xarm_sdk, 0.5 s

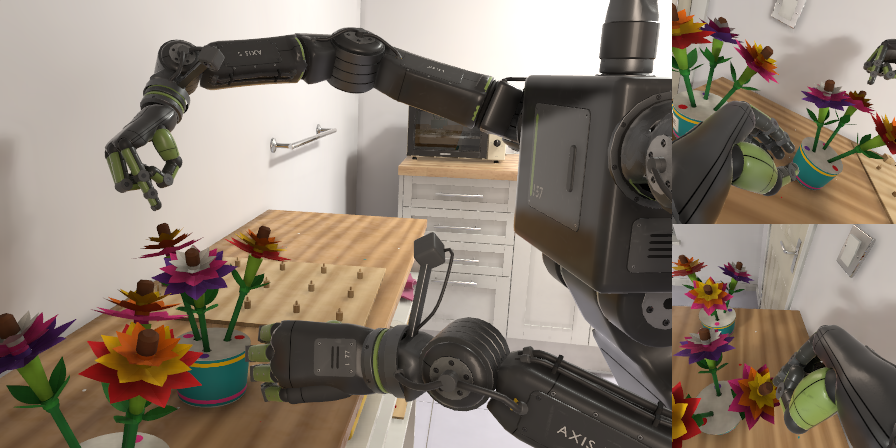R 620 -54 249, -26 29 -92, 71 70 2, 0, tips 22 45 81, 17 49 125, 6 43 75, -10 40 66, -22 39 60. L 448 142 130, 30 -87 -40, -95 -25 -16, 11, tips 15 -34 124, 21 -60 125, 4 -60 125, -12 -60 122, -28 -62 109. Base. Camera 442 786 419, -7 -97 -23, -100 7 1
right.set_servo_cartesian([619.8, -53.5, 249.4, 178.8, -22.8, 134.9])
right.set_gripper_position(0)
right.move_thumb(21.8, 45.0, 80.5)
right.move_index(17.0, 48.6, 124.8)
right.move_middle(6.0, 43.4, 74.6)
right.move_ring(-10.2, 40.1, 65.8)
right.move_little(-22.0, 38.7, 60.2)
left.set_servo_cartesian([448.3, 142.3, 129.7, -157.7, -64.6, -95.6])
left.set_gripper_position(98)
left.move_thumb(14.7, -33.6, 124.3)
left.move_index(21.0, -59.5, 125.4)
left.move_middle(4.1, -59.8, 124.9)
left.move_ring(-12.5, -60.1, 121.8)
left.move_little(-27.8, -62.1, 109.3)
base.move(0.0, 0.0, 0.0)

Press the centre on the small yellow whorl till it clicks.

right.set_servo_cartesian([617.1, -57.7, 243.0, 160.8, -21.7, 134.7])
right.move_thumb(21.6, 44.7, 80.3)
right.move_index(16.7, 47.9, 124.8)
right.move_middle(6.1, 43.8, 74.9)
right.move_ring(-10.2, 40.1, 65.7)
right.move_little(-21.8, 38.7, 60.0)
left.set_servo_cartesian([447.8, 140.9, 130.1, -157.7, -64.5, -95.5])
left.set_gripper_position(97)
left.move_thumb(14.7, -33.7, 124.3)
left.move_index(21.0, -59.2, 125.7)
left.move_middle(4.1, -59.9, 124.9)
base.move(-0.1, -0.1, 0.0)
